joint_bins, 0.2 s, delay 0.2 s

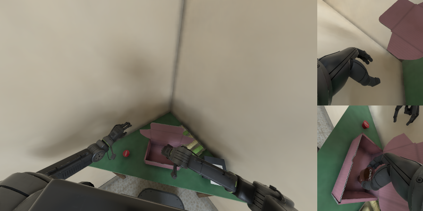R joints 24 29 -73 115 14 -69 6, 342 -8 112, 16 -26 -95, 41 90 -17, 36, tips 12 14 104, 20 63 105, 5 63 105, -8 35 50, -18 34 45. L joints -23 55 -20 105 47 25 -15, 430 272 181, 74 -23 -64, -53 39 -75, 50, tips 13 -8 104, 20 -70 105, 6 -71 105, -8 -34 55, -18 -33 50. Torso joints 880. Base. Camera 130 16 770, 67 13 -73, 19 -98 0

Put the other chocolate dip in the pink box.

125 128 126 118 124 139 127 68 127 128 129 128 128 128 128 128 128 128 128 128 128 128 128 128 128 128 128 128 128 128 159 128 128 128 128 128 128 128 128 128 128 128 128 128 128 128 128 128 128 128
